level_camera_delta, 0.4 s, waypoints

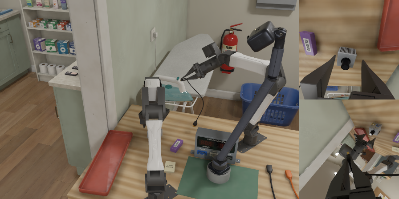R 158 715 1394, -90 39 -19, 43 75 -50, 10. L -13 918 1256, 7 99 10, -86 1 52, 75. Camera 993, -1 51 86, 100 2 0

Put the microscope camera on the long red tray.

R500500500500500500490 L509522507500498500500
